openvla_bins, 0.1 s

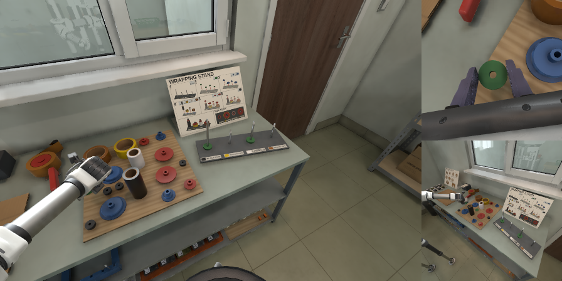R -454 171 673, -59 39 70, 39 -63 67, 43. Base. Camera 658, 0 -74 -67

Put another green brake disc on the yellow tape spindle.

139 115 123 128 132 132 89 128 128 128
